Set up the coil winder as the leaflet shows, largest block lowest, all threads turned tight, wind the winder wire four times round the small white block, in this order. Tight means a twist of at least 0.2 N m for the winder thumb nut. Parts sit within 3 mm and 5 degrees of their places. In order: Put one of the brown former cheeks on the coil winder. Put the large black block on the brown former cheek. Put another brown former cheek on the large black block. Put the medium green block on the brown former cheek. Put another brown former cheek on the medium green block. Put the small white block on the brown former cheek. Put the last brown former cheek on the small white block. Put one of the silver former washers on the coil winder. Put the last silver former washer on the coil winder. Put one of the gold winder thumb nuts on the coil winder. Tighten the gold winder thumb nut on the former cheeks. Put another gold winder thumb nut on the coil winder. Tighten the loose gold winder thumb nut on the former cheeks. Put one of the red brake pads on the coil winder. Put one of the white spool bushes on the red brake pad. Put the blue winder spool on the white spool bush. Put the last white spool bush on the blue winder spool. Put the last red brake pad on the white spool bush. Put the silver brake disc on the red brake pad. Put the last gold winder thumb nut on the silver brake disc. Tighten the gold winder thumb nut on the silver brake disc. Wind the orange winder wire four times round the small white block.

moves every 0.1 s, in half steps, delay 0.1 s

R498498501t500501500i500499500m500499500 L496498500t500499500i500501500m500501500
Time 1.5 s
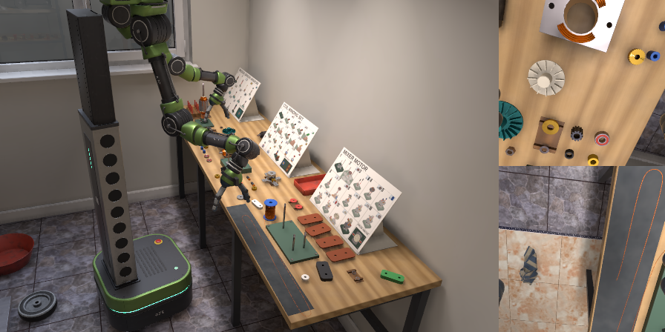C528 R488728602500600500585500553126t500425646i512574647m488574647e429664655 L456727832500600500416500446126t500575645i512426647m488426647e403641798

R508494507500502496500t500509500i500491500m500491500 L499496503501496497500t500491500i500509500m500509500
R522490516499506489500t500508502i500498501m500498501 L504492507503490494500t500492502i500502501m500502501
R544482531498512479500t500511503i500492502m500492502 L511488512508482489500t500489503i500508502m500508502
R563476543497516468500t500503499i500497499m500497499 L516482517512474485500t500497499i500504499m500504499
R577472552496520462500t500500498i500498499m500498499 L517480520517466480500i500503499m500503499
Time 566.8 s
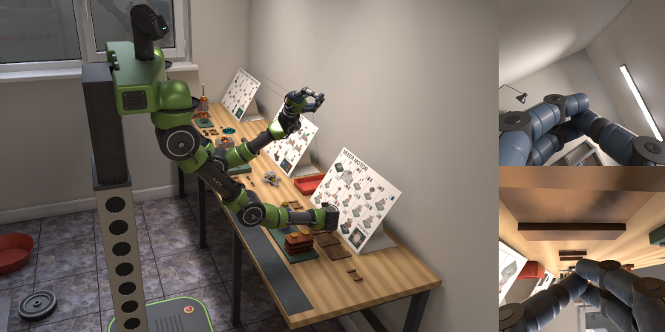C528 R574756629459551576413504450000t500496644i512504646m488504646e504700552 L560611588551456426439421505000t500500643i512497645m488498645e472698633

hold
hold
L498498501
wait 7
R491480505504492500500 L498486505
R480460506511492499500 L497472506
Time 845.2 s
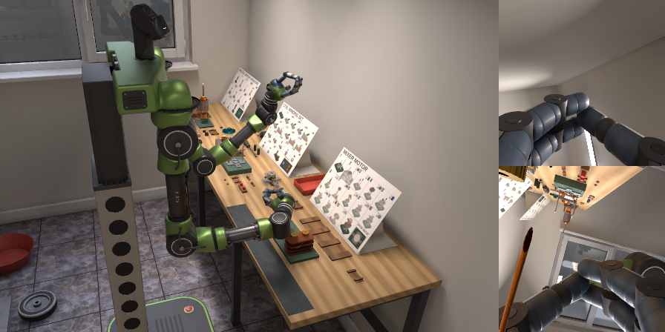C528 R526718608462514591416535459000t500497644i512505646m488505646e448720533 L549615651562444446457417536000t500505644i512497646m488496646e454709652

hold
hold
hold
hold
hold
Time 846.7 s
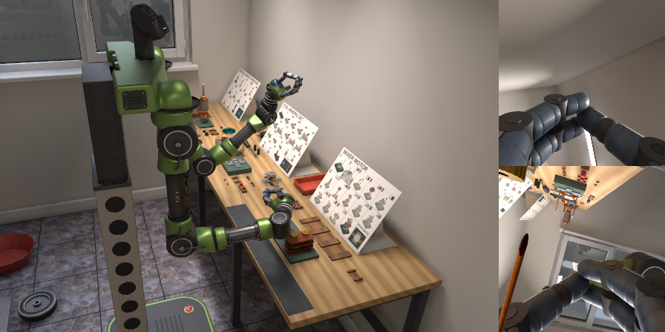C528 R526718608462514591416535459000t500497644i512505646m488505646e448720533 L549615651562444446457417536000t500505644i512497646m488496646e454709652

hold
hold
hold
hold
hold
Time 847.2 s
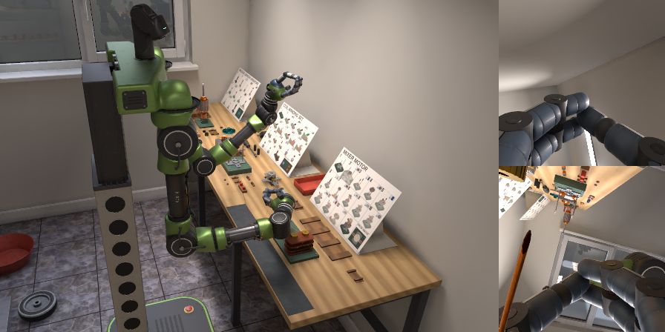C528 R526718608462514591416535459000t500497644i512505646m488505646e448720533 L549615651562444446457417536000t500505644i512497646m488496646e454709652

hold
hold
hold
hold
hold
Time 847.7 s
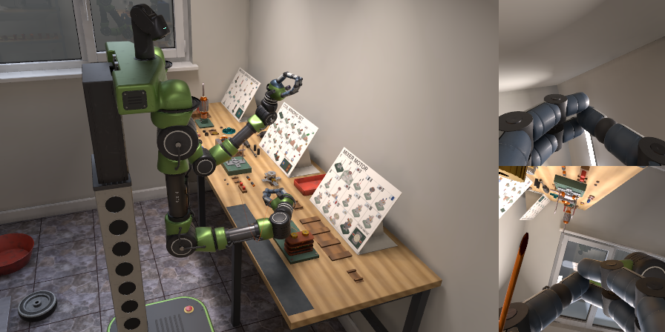C528 R526718608462514591416535459000t500497644i512505646m488505646e448720533 L549615651562444446457417536000t500505644i512497646m488496646e454709652

hold
hold
hold
hold
hold
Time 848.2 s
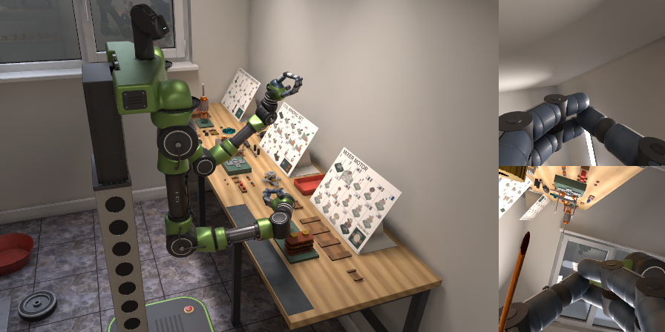C528 R526718608462514591416535459000t500497644i512505646m488505646e448720533 L549615651562444446457417536000t500505644i512497646m488496646e454709652

hold
hold
hold
hold
hold
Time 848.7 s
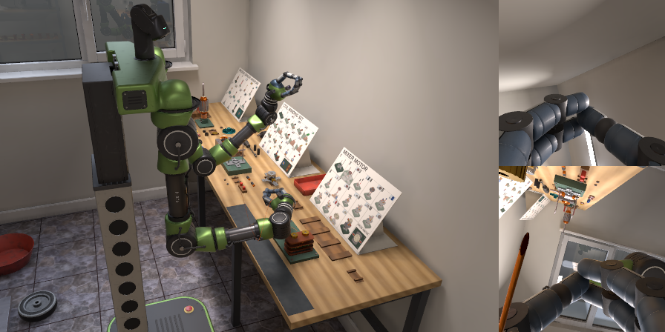C528 R526718608462514591416535459000t500497644i512505646m488505646e448720533 L549615651562444446457417536000t500505644i512497646m488496646e454709652

hold
hold
hold
hold
hold
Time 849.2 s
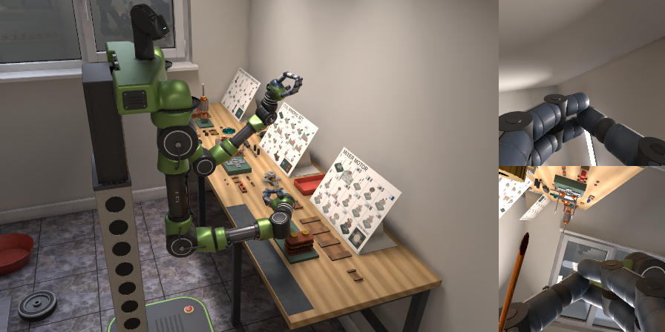C528 R526718608462514591416535459000t500497644i512505646m488505646e448720533 L549615651562444446457417536000t500505644i512497646m488496646e454709652

hold
hold
hold
hold
hold
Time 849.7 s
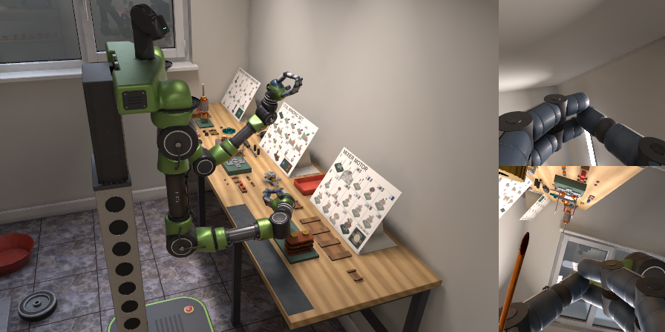C528 R526718608462514591416535459000t500497644i512505646m488505646e448720533 L549615651562444446457417536000t500505644i512497646m488496646e454709652

hold
hold
hold
hold
hold
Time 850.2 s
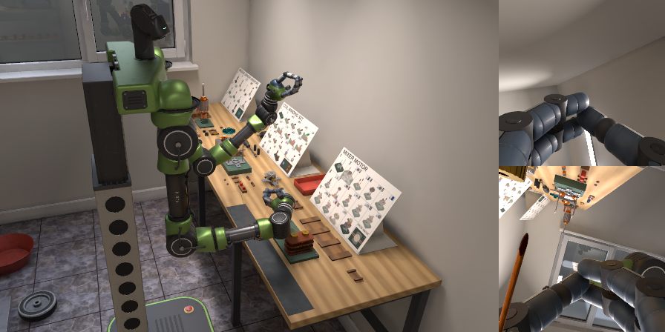C528 R526718608462514591416535459000t500497644i512505646m488505646e448720533 L549615651562444446457417536000t500505644i512497646m488496646e454709652

L496508502505500502500t500501500
L496520505514500504500t500512505i500488504m500489504
L495536507525500509500t500536508i500462507m500462507
L491546509533500512500t500557505i500439503m500440503
L492556511540500515500t500554499m500450500
L490560512542500516500t500538494i500463494m500462494
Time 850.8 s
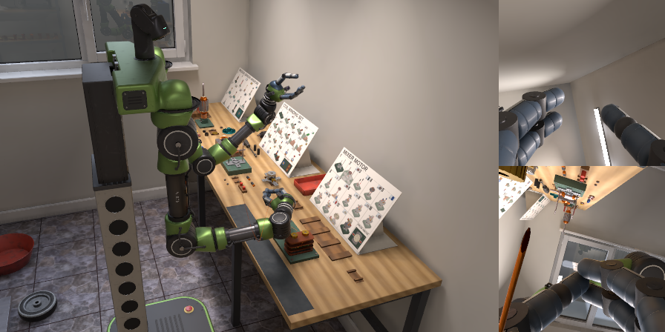C528 R526718608462514591416535459000t500497644i512505646m488505646e448720533 L549620652564452440460412526053t500535652i512466654m488465653e453709654

L492564511544500515500t500521494i500479494m500480494
L492564511545502517500t500509497i500489496
L492564511545502517500
L492562511545502517500t500501499i500498499
L491562509545500517500
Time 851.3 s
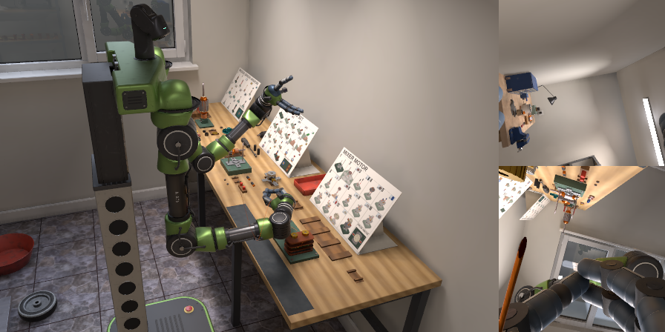C528 R526718608462514591416535459000t500497644i512505646m488505646e448720533 L548633654568479430470405499126t500575646i512427647m488427647e451708659

L491562509545500517500
L491562509545500517500
L491562509545502517500
L491562509545502517500
L493562508545502517500
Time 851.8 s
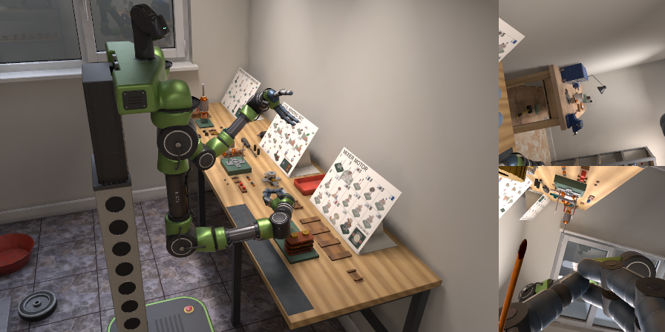C528 R526718608462514591416535459000t500497644i512505646m488505646e448720533 L547647656569509428480407469126t500575645i512426647m488426646e452707663

L493558508542500516500
L493554508539500514500
L492542506532500510500
L495532503524500508500
L496518502514500506500
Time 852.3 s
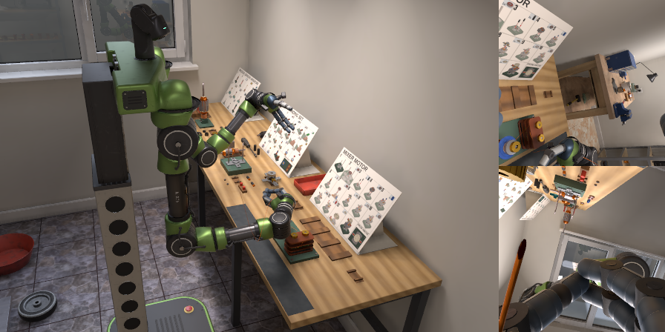C528 R526718608462514591416535459000t500497644i512505646m488505646e448720533 L546659658566536434489418444126t500575645i512426647m488426646e453705666

hold
hold
hold
hold
hold
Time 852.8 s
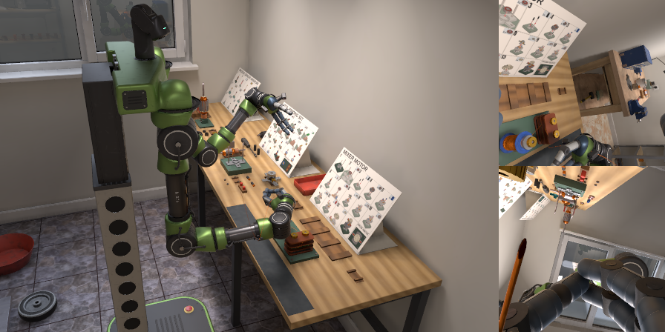C528 R526718608462514591416535459000t500497644i512505646m488505646e448720533 L545662659565542437491421439126t500575645i512426647m488426646e454705666

hold
R506498511
R514496522
R525496539
R536494547
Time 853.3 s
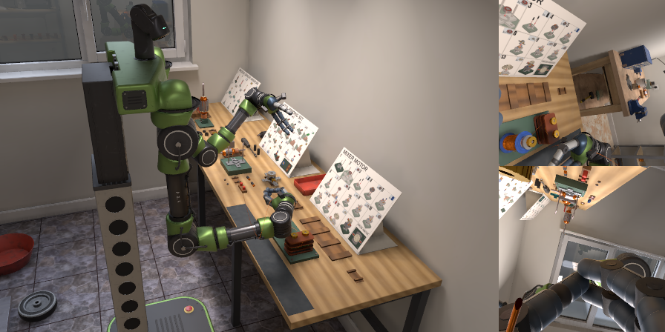C528 R528718610462514591416535459000t500497644i512505646m488506646e449720534 L545662659565542437491421439126t500575645i512426647m488426646e454705666

R542496550498500501500
R551494546496500500500
R555498541494500501500
R559500535494500501500
R560506532494500501500
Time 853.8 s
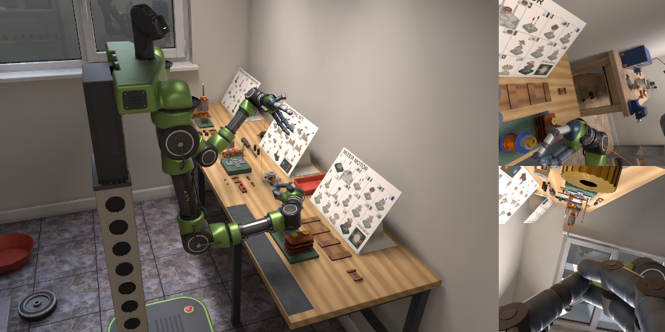C528 R537717620461516591416534458000t500497644i512505646m488506646e460719537 L545662659565542437491421439126t500575645i512426647m488426646e454705666

R559510530492500502500
R558518528489498501500
R555526528488498502500
R551536528485498501500
R546540528484498504500
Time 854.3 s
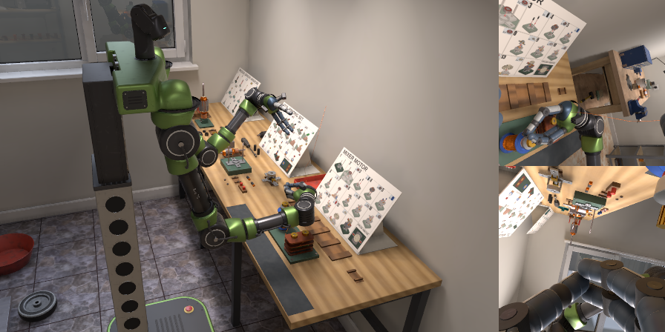C528 R550721626460521589416530455000t500497644i512505646m488506646e473716541 L545662659565542437491421439126t500575645i512426647m488426646e454705666

R542546528483498502500
R538548525484498504500
R532546522486498503500
R524538517488500502500t500505498i500497499m500497499
R515524510t500513493i500490495m500490495
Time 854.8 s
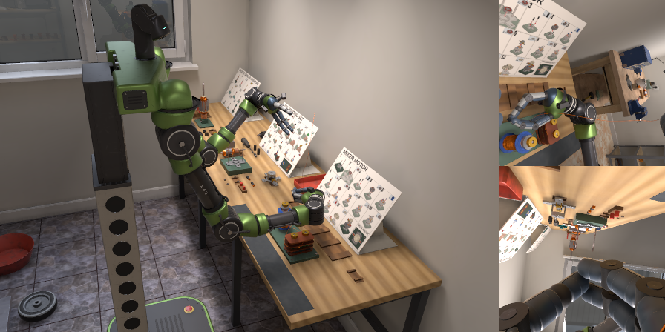C528 R558731631457529586416523451000t500497644i512505646m488505646e484712546 L545662659565542437491421439126t500575645i512426647m488426646e454705666

R505512504496500500500t500521488i500484492m500484492
hold
hold
Rt500516490
hold
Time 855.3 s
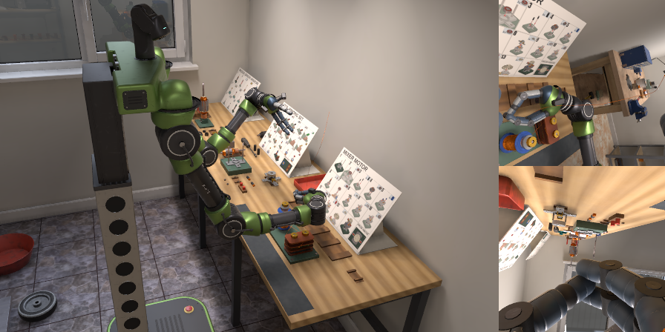C528 R559733632457531585416521450000t500502642i512504645m488504645e487711547 L545662659565542437491421439126t500575645i512426647m488426646e454705666

hold
R499498498
hold
hold
hold
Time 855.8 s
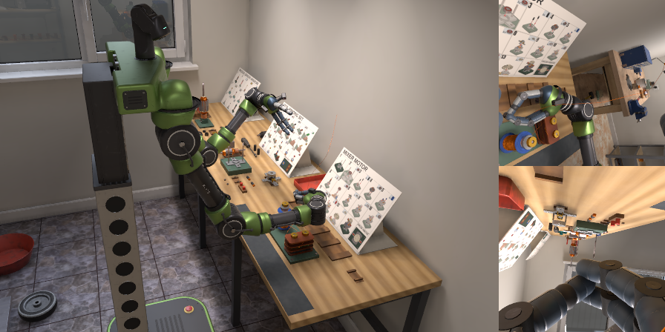C528 R559733632457531585416521450000t500502642i512504645m488504645e487711547 L545662659565542437491421439126t500575645i512426647m488426646e454705666

hold
hold
hold
hold
hold
